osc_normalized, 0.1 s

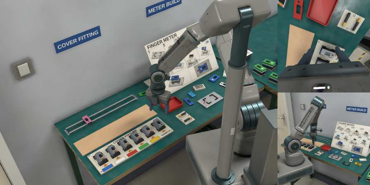R 382 286 79, 1 0 -100, -65 -76 -1, 74. Base. Camera -796 545 1174, 77 -11 -63, -21 -98 -8

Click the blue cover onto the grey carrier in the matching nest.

[0.076, -0.150, 0.001, 0.011, -0.003, -0.151, -0.34, 0.000, 0.000, 0.000]
